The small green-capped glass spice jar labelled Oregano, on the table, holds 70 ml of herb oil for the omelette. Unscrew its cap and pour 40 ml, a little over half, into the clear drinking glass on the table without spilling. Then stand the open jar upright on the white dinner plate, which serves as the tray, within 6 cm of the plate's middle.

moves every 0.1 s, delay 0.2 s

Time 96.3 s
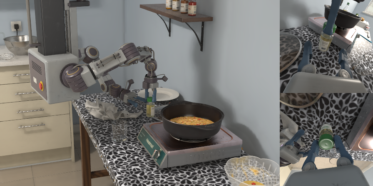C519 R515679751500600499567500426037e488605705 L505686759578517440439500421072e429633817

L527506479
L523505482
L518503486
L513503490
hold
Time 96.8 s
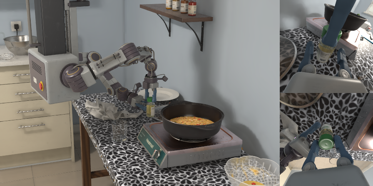C519 R515679751500600499567500426037e488605705 L515688751578517440439500421060e434639808

hold
L501500499
L501500500500500500460
L501500500500500500460
L500500500500500500460
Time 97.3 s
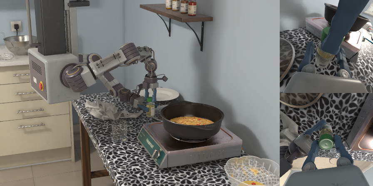C519 R515679751500600499567500426037e488605705 L518689749579517441440500420060e435641805

hold
L500500500500500500460
L500500500500500500460
L500500500500500500460
hold
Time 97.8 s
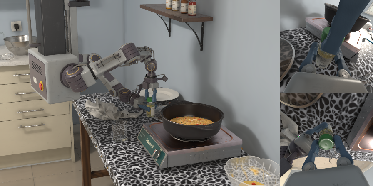C519 R515679751500600499567500426037e488605705 L518689749579517441440500420040e435641805

hold
hold
hold
hold
R500500500501490500500
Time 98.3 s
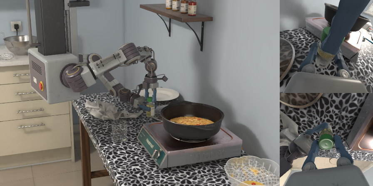C519 R515679751500600499567500426037e488605705 L518689749579517441440500420039e435641805

R500500500501479500500
R500499500500464500500
R500499500500451500500
R500499500500439500500
R500499500500432500500
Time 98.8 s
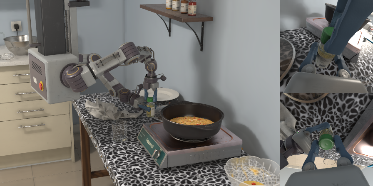C519 R515679751500600500583500444037e488605705 L518689749579517441441500420039e435641805

R500499500501428499500
R500499500501427499500
R500499500500426499500
R501499500500426499500
R500499500500426499500
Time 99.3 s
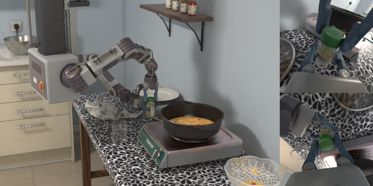C519 R515679751500600500594500535037e485600706 L517689749579517441440501420039e435641805

R500499500500426500500
R500499500500426499500
R500499500501426500500
R500499500501426500500 L501499500
R500499500501426500500
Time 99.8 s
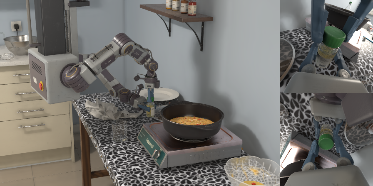C519 R515679751500600500517500599037e481595708 L517689749579517441440501420039e435641805

R500499500501426499500
R500499500500426500500
R499499500500426500500
R499499500500426500500
R499499500500426500500
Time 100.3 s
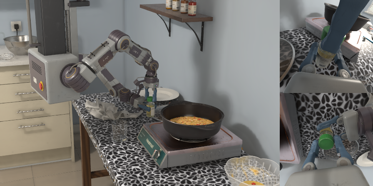C519 R515678751500600501424500565037e476592711 L518689749579518441440501420039e435641805

R500499500500426500500
R500499500500426500500
R500500500500426500500
R500500500500426500500
R500500500500429499500
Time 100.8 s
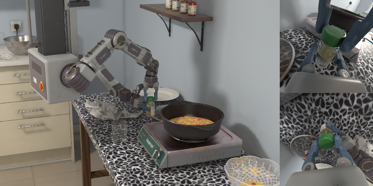C519 R515678751499600501406500467037e472591715 L518689749579517441440500420039e435641805

R500498500500441499500
R500497500500457500500
R500496499500472500500
R500496499500483500500
R500497500500490500500
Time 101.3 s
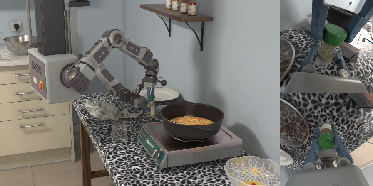C519 R515677752500600500462500408037e469591720 L518689749579517441440500420039e435641805

hold
hold
hold
hold
R500495500
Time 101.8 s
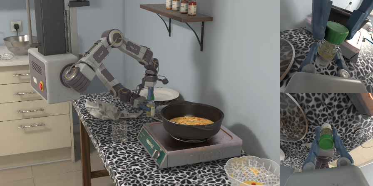C519 R515676751500600500473500404037e468591721 L518689749579517441440500420039e435641805

R500490500
R500484500
R501481500 L499500499
R501480500 L495498497
R500481500 L490497494
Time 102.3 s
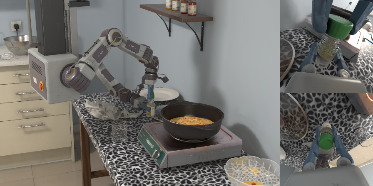C519 R515673751500600500473500404037e467590720 L518689749579517441440500420039e435641805

R500484500 L484495490504500497500
R500488500 L480494487508500494500
R500493500500502500500 L475492483513500490500
R500499500500504500500 L471491481516500488500
R500504500500508500500 L469491479518500486500
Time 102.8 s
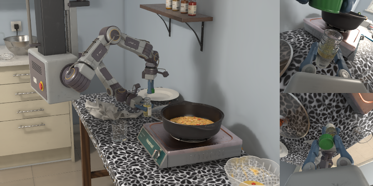C519 R515667751500600500473500404037e466587718 L512687746579517442440507420039e435638806

R500508500500512500500 L468491478519500485500
R500513500500516500500 L469494478520500485500
R500519500500520500500 L470495479520500485500
R500526500500522500500e510509500 L472497480520500485500
R500533500500524500500 L475499481519500485500
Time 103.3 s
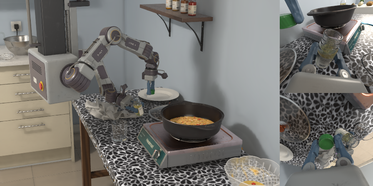C519 R515669751499600500459500409037e466587718 L500684737583516446445538426039e437632804

R500540500500524500500 L480502484518500486500
R500547500500524500500 L485503487515500488500e503512488
R500553500500523499500 L489504490512500491500e501514494
R499557500500522499500 L493503493508500494500e499514500
R499560500500517499500 L496503496505501496500e500509499
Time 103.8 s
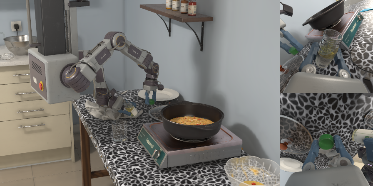C519 R515684751499600500431499427037e472593719 L491684731586513450455565439039e439632797

R500560500501511499500 Le500505500
R500556500
R500549500 L500500500500500500500
R500539500
R500529500500500500516
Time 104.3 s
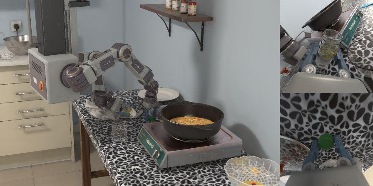C519 R515708751499600500419500442037e478608723 L490685729586512450457571444039e439636797

R500517500
hold
R500503500
hold
hold
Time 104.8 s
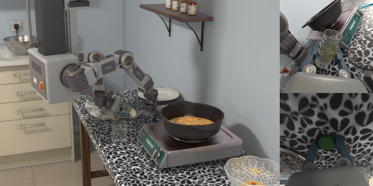C519 R515717751499600500419499442048e480617724 L490685729586512451457570443039e439636797

hold
hold
R500492500 L498498496506500496500e500503499
R500484500 L496496493511500491500e500509497
R500470499 L495495491516500488500e500511496
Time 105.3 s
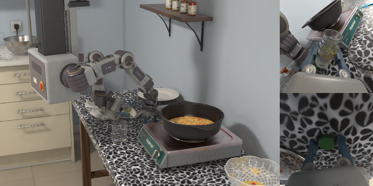C519 R515717751499600500419500442053e480617724 L490685729586512451457571444039e439636797

R499459498500501500500 L495496491518500486500e500513494
R498447497500504500500 L496498493518500486500e499515495
R497439495500508500518 L497499495517500486500e498516497
R495434492500513500500 L498499497516500487500e497516500
R493432489500517501500 L499499498515500488500e497515500
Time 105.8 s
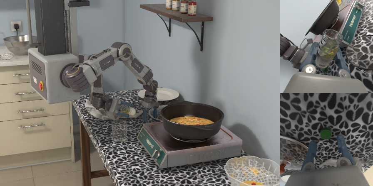C519 R514703751500600501417500444053e478607722 L488684726588509453471588462039e439640795

R491432485499520501500 L499499499513500490500
R489434482499522501500 L499500499512500491500e498510499
R486439478500523501500 L499500498511500492500e498510499
R484446475500524501500 L499500498509500492500
R481455471500524501500 L499499499508500493500e497509501
